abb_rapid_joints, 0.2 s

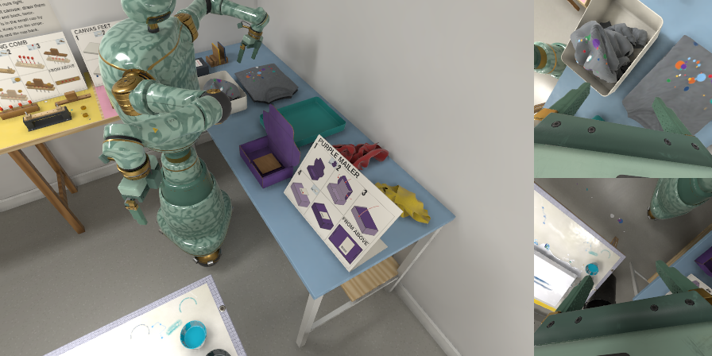R joints 103 11 70 107 28 132 10, 225 -579 402, 0 0 -100, 0 100 0, 110. L joints 108 96 -110 112 143 -126 33, 260 479 242, -33 -11 -94, 44 86 -26, 110. Torso joints 398. Base. Camera 595 -1015 1058, -10 65 -76, 99 15 0
T_ROB_R: MoveAbsJ [103.0,10.9,70.4,107.2,27.9,131.8,10.4], vmax, fine, tool0;
T_ROB_R: g_MoveTo 110.0;
T_ROB_L: MoveAbsJ [108.2,95.9,-110.3,111.9,142.6,-126.2,32.7], vmax, fine, tool0;
T_ROB_L: g_MoveTo 109.7;
Set_torso [397.6];
Set_base [0.0,0.0,0.0];

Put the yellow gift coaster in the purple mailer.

T_ROB_R: MoveAbsJ [103.4,10.9,70.1,107.0,27.6,131.9,10.4], vmax, fine, tool0;
T_ROB_L: MoveAbsJ [109.9,106.2,-107.8,108.9,134.5,-124.3,30.7], vmax, fine, tool0;
Set_torso [395.0];
Set_base [0.2,0.0,0.0];
